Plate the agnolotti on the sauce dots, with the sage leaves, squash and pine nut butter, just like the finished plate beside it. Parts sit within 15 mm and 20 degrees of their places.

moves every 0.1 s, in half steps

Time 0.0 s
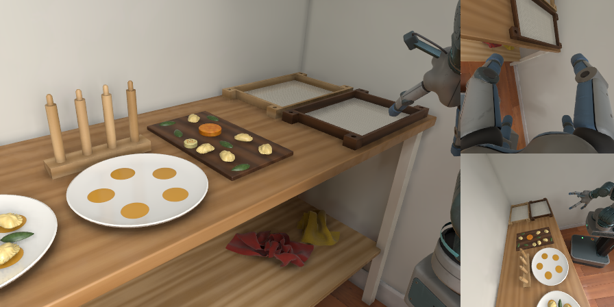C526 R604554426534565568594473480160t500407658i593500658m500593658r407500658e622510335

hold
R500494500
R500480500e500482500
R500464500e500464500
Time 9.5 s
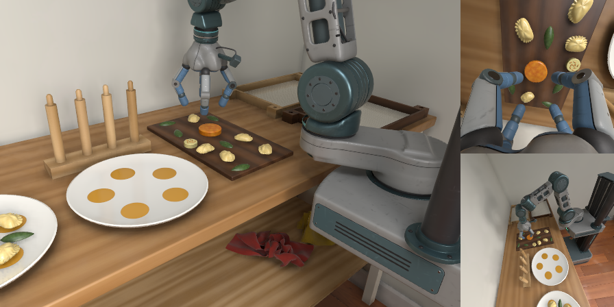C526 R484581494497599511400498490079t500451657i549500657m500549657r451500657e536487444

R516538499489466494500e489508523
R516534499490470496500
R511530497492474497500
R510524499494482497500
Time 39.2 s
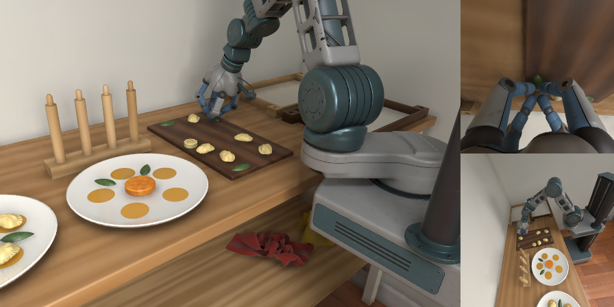C526 R488597520467590529405470488013t500481656i519500657m500513654r485500654e535495450

hold
R500498500
R500494500
R500492500
R500488500
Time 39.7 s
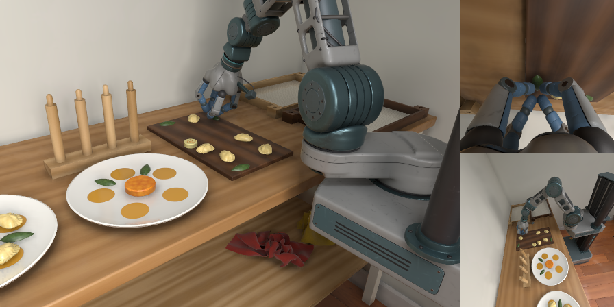C526 R488596520468590529405470488012t500481656i519500657m500513654r485500654e535495449

R500486500
R500484500
R499482499
R496486490499496501500
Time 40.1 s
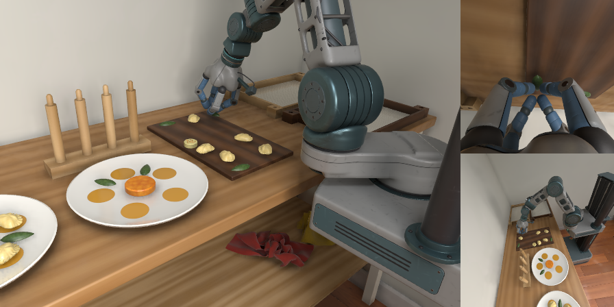C526 R488593520467590529405470488012t500481656i519500657m500513654r485500654e536494448

R493490479499490501500
R489494469500486500500
R485494459500482500500
R482494450500478500500
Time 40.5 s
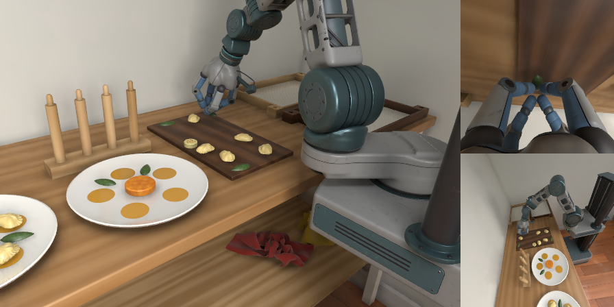C526 R486591514464590525407469479012t500481656i519500657m500513654r485500654e537492445

R479496445500476500500
R476498436500472500500
R472498429500468500500
R472498426499466499500
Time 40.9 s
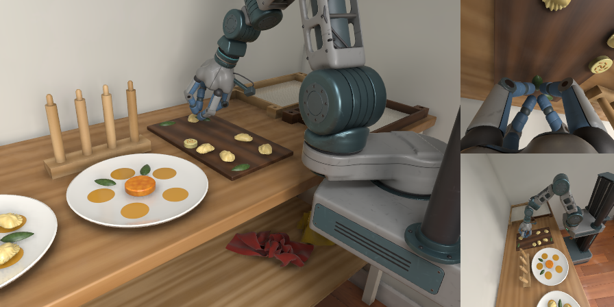C526 R481590500460590518413469461012t500481656i519500657m500513654r485500654e537490439

R472498426499466499500
R472498426500468500500
R473498425499468501500
R472498424499466501500
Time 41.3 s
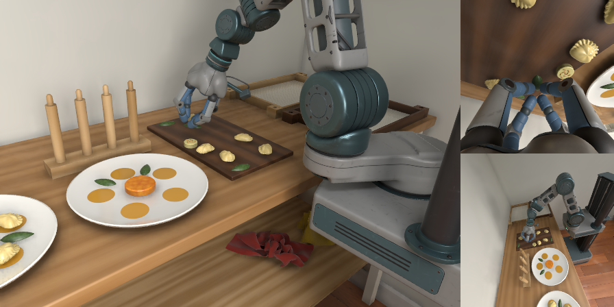C526 R476590486458590510423470444012t500481656i519500657m500513654r485500654e537489433

R472500426500466500500
R472500426500468500500
R473500425499468499500
R473500425499468499500e492504477
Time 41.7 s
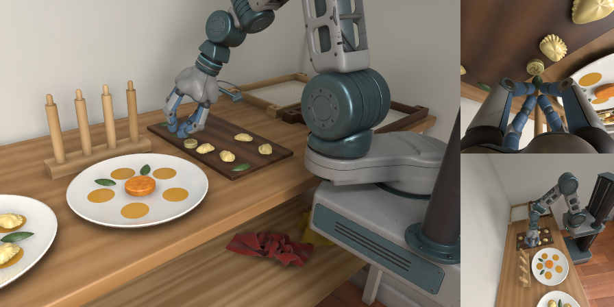C526 R469590468457590498441470426012t500481656i519500657m500513654r485500654e536488429

R472500426500466500500e490506476
R473502425499466501500
R473500428499468501500
R473502428500468500500
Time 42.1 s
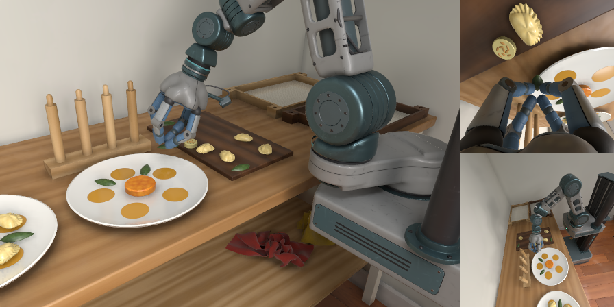C526 R463590452458590487460469414012t500481656i519500657m500513654r485500654e534489425

R472502424500468500500
R473502425500466500500
R473502428500466500500
R473502428500468500500
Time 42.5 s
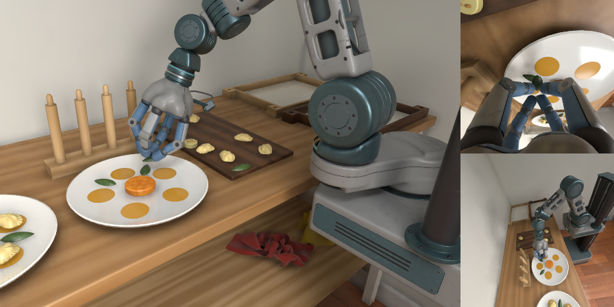C526 R458591436463590478482470406012t500481656i519500657m500513654r485500654e531490422

R473504425499468501500
R473504425499468501500
R473504425500468500500
R473504428500468500500
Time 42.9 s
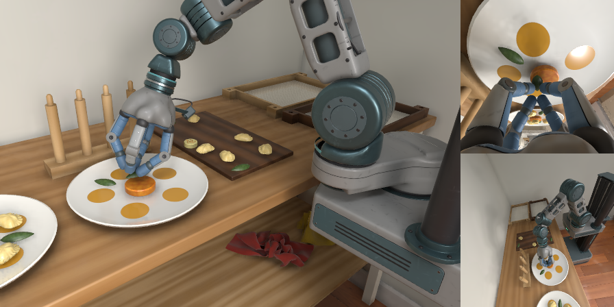C526 R452592420469590470504470405012t500481656i519500657m500513654r485500654e526492419

R476506433500470500500
R479506442499474501500
R482508448499476501500
R485510456500480500500
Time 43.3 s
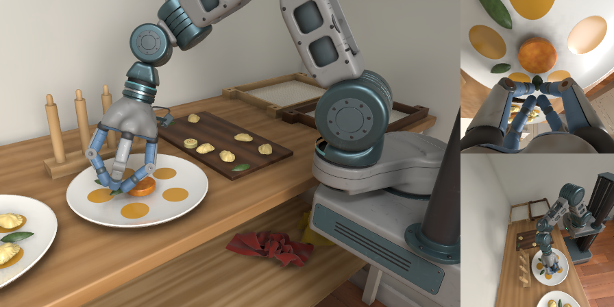C526 R448593407476590464523469408012t500481656i519500657m500513654r485500654e520495417

R487514465500484500500
R493518479
R497520494
R501516501
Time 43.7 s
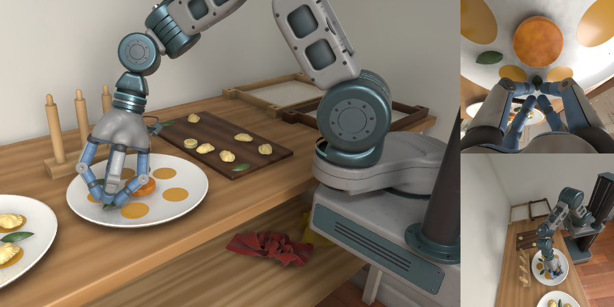C526 R446597402479590462530469410012t500481656i519500657m500513654r485500654e516497416

R501510501t500503499
R499502499t500501500i497500499m500503501r498500501
R496496496t500497501i502500500m500508503r493500503
R497494494t500495501i505500501m500511503r491500503
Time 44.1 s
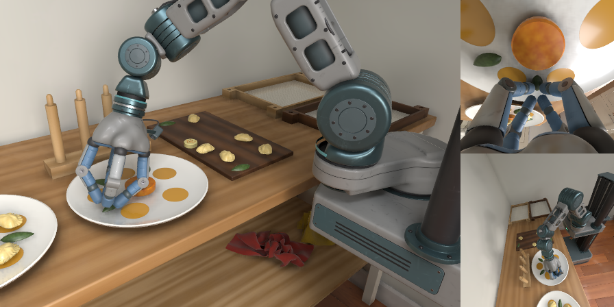C526 R446598402479590462530469410014t500481657i519500657m500514655r485500655e515497416

Rt500494501i506500501m500510502r492500502
Rt500497500m500506501r495500501
hold
hold
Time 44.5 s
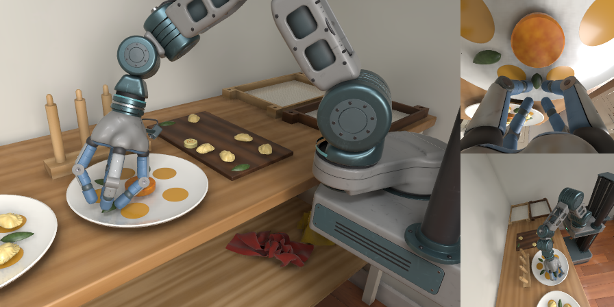C526 R446597401478590462530469410029t500476657i525500658m500524657r476500657e515497416

R501488501
R503476503i498500500m500499500r501500500
R510462507500502500500i499500500
R520456514500504500500e534482489
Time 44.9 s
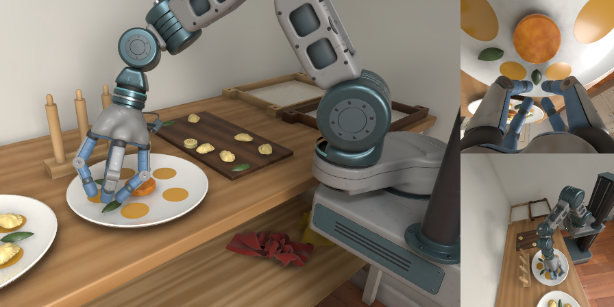C526 R446594402478590462530469410029t500476657i524500658m500524657r476500657e518495416

R541454527500510500500e551474489
R561458538501514499500
R576468551501518499500m500501500
R586476558501520499500
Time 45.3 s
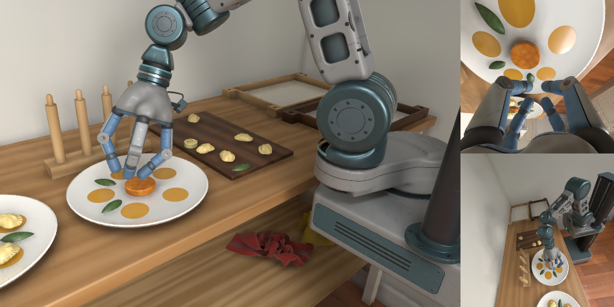C526 R458584410475590465520470407029t500476657i524500658m500524657r476500657e531489413

R590482560501520499500
R592488561500520497500
R592494561500522497500
R592498561500522497500
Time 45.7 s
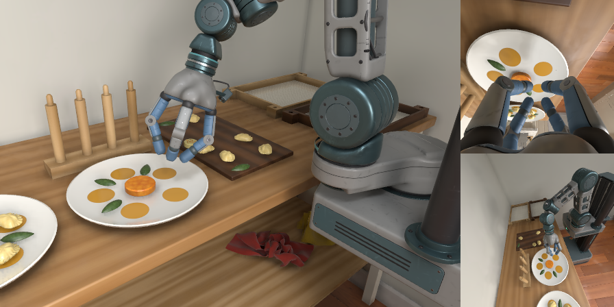C526 R477581422470591470506470405029t500476657i524500658m500524657r476500657e545485410

R593504560501520496500
R590508560501520496500
R586514558501520499500
R579518554501518499500
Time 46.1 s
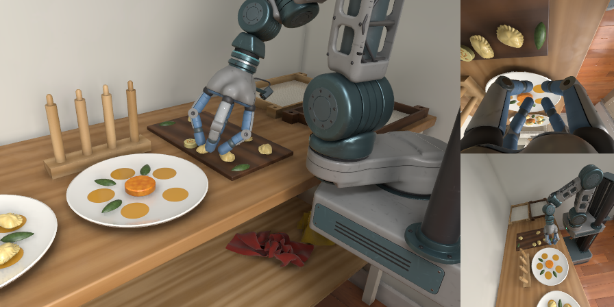C526 R493582433467591475493471405029t500476657i524500658m500524657r476500657e552484405

R566524544500516497500
R549526533500512497500
R531526520500506497500e500500517
R516522510e504502516
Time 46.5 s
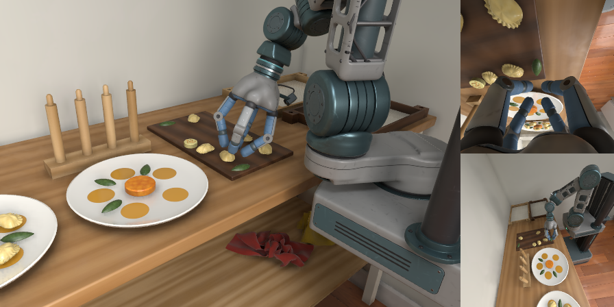C526 R505587441465591478483471406029t500476657i524500658m500524657r476500657e551484407

R506512506501502499500e507502510
R501504501e508502503
Re510500501
Re508502503
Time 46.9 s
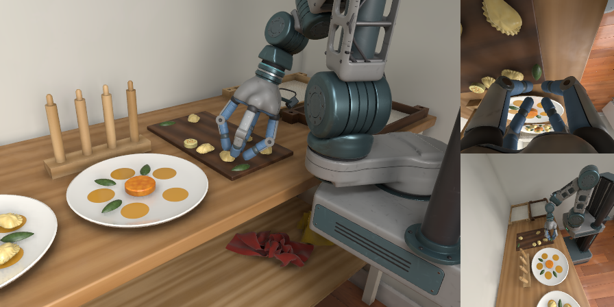C526 R507589442465591479482471406029t500476657i524500658m500524657r476500657e551484407

Re508500503
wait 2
R499516501
R499530501500498500500
R499532501
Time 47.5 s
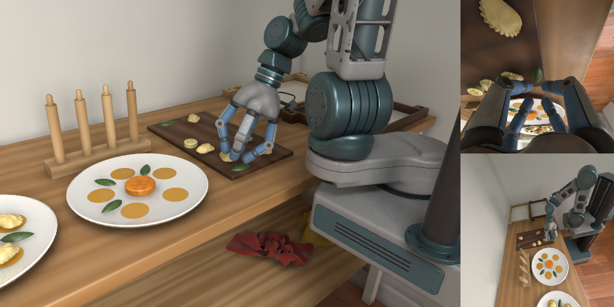C526 R506593442465591479482471406029t500476657i524500658m500524657r476500657e550484410

R500526500
R500518500
R500510500i499500500
R501504501t500503499i494500498m500495498r505500498
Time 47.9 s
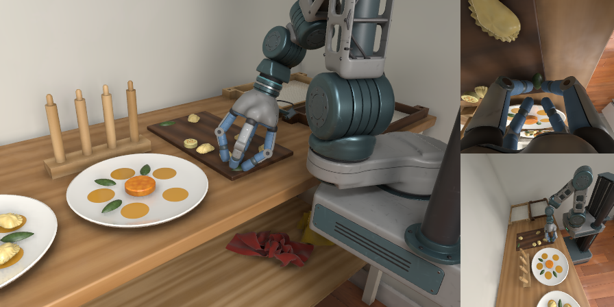C526 R506597443465591479483471406029t500476657i524500658m500524657r476500657e549485414

Rt500503500i497500500m500497500r503500500
R501502501t500502500i496500499m500497499r503500499e504506496
R501502501t500503501i499500501m500498501r501500501e506508497
Rt500501499i497500499m500498499r502500499
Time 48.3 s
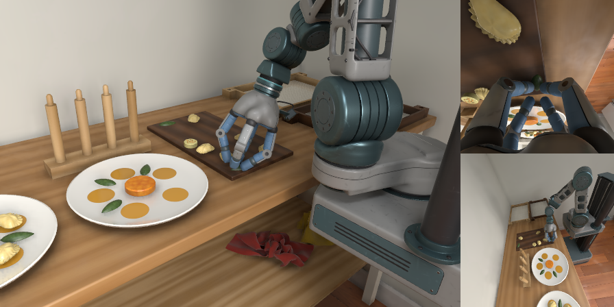C526 R506597443465591478483471406023t500479657i520500657m500521657r480500657e550486414

R503500503t500504498i493500497m500494497r507500497
Rt500504498i492500497m500493497r507500497
hold
hold
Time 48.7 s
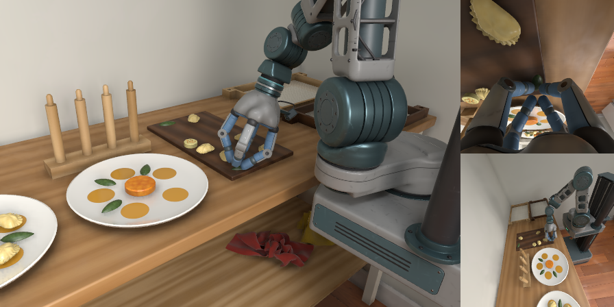C526 R507597443465591479482471406017t500480657i518500656m500516654r485500654e550486414

Rm500499500
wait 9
R500500500
R500498500e507506496
R500496500
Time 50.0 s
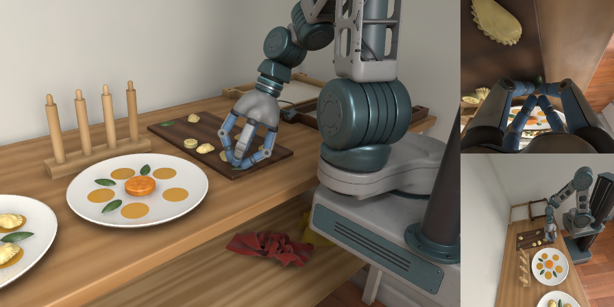C526 R507597443465591479483471406015t500480657i517500656m500514654r487500654e550486413

R501492499
R499490501
R500488500t500501500r501500500
R501484499t500499502i506500503m500504503r495500503
